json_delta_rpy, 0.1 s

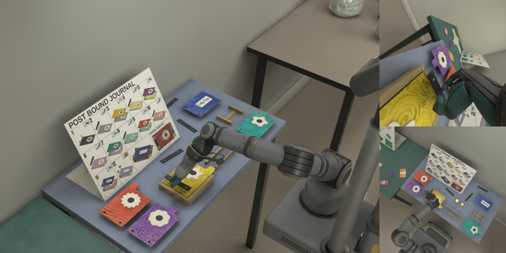R 468 279 51, 37 1 -93, 1 100 1, 7, tips 14 25 91, 15 51 92, 6 38 53. Base. Camera -220 1197 1264, 44 -63 -64, -80 -60 4

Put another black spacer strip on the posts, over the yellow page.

{"arm": {"position": {"x": -0.3, "y": 0.4, "z": -0.5}, "rotation": {"roll": 0.1, "pitch": -0.3, "yaw": 0.0}, "grip": 0.00}}
